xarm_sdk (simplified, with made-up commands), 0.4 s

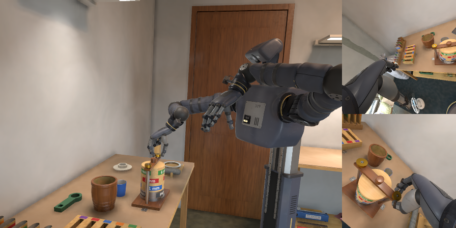R 487 -205 192, 0 0 -100, 90 -44 0, 25, tips 15 24 124, 24 64 126, 6 64 126, -10 43 56, -22 42 51. L 401 144 382, 0 0 -100, -100 0 0, 96, tips 15 12 123, 21 -106 124, 4 -106 125, -13 -107 122, -28 -104 102. Base. Camera 914 846 528, -42 -90 -12, -91 42 4
right.set_servo_cartesian([486.6, -205.0, 192.3, 179.9, 0.0, 64.1])
right.set_gripper_position(220)
right.move_thumb(15.3, 24.4, 124.4)
right.move_index(24.1, 64.4, 125.9)
right.move_middle(6.5, 64.1, 126.0)
right.move_ring(-10.2, 42.6, 55.9)
right.move_little(-21.9, 42.1, 51.0)
left.set_servo_cartesian([401.1, 143.8, 382.1, 180.0, 0.0, -89.9])
left.set_gripper_position(850)
left.move_thumb(15.1, 12.0, 123.1)
left.move_index(21.1, -105.7, 124.2)
left.move_middle(4.0, -106.2, 125.3)
left.move_ring(-12.5, -106.9, 121.6)
left.move_little(-28.1, -104.4, 102.2)
base.move(0.0, 0.0, 0.0)

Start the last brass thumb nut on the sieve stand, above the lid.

right.set_servo_cartesian([486.2, -204.6, 190.9, 180.3, 0.1, 107.7])
right.set_gripper_position(359)
right.move_thumb(15.2, 19.4, 124.3)
right.move_index(23.7, 74.7, 124.9)
right.move_middle(6.5, 74.5, 125.0)
right.move_ring(-10.2, 40.0, 60.6)
right.move_little(-21.4, 40.5, 55.1)
left.set_servo_cartesian([400.8, 143.4, 382.4, 180.1, 0.0, -89.9])
base.move(0.1, 0.0, 0.0)
